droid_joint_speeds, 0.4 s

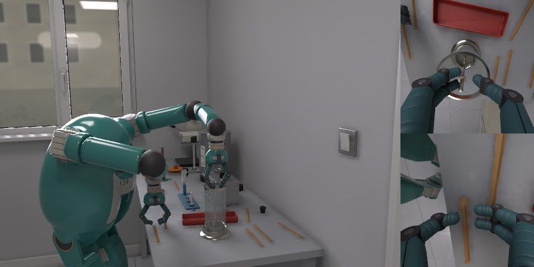R joints 92 21 -96 118 71 -73 89, 244 35 19, 0 1 -100, 86 51 1, 21, tips 0 -20 130, 12 18 130, -12 18 130. L joints 111 40 -90 82 -73 80 92, 510 49 206, -1 0 -100, 87 49 -1, 19, tips 0 18 146, 12 -18 147, -12 -18 146. Torso joints 471. Base. Camera 840 -1266 614, -28 95 -15, 96 29 -2

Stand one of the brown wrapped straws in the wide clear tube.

[0.00, 0.00, 0.00, 0.00, 0.00, 0.00, 0.00, 0.83, 0.000, 0.000, 0.000, 0.000, 0.000, 0.000, 0.000, 0.000, 0.000, 0.14, 0.04, 0.08, -0.07, 0.11, 0.18, -0.04, 0.85, 0.000, 0.000, 0.000, 0.000, 0.000, 0.000, 0.000, 0.000, 0.000, 0.000, 0.000, 0.000, 0.000]
